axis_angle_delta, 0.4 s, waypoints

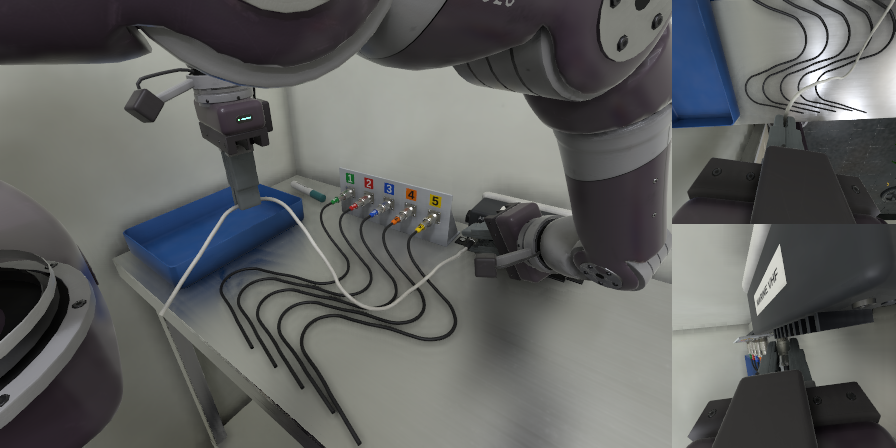R 598 -268 57, 52 72 -46, -4 -51 -86, 17. L 350 -36 182, 1 0 -100, -32 -95 0, 4. Base. Camera 91 -386 373, 68 54 -50, 59 -81 -6

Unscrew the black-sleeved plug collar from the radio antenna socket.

right position: 0.0 0.2 0.0; rotation: -1.00 0.08 0.01 39.2; gripper: 0.0
left position: 0.0 0.0 0.0; rotation: -0.28 0.83 0.48 0.2; gripper: 0.0
base: 0.0 0.0 0.0
